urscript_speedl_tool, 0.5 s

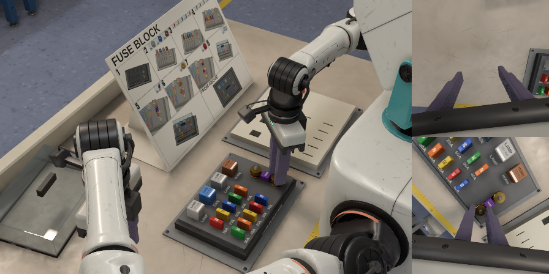R 152 908 909, 0 100 0, -26 0 97, 23. L -146 806 612, 0 100 0, 33 -1 94, 80. Base. Camera 953, 0 66 75, 100 0 0

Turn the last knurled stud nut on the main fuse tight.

speedl(in_tool([0.000, -0.001, 0.000, 0.00, 0.00, 2.10]), a=5) # right
rq_move(255) # right
speedl(in_tool([0.000, 0.000, 0.000, 0.00, 0.00, 0.00]), a=5) # left
rq_move(95) # left
set_base([0.000, 0.000, 0.000])
